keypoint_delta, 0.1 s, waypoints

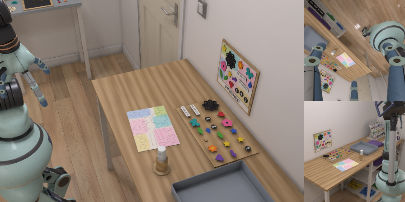R -358 605 770, 11 99 9, -63 0 77, 142, tips 0 -82 147, 71 41 147, -71 41 147. Base. Camera 1968, -1 65 76, 100 1 0

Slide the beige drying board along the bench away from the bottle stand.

R507500503499502499499501499 B560474502
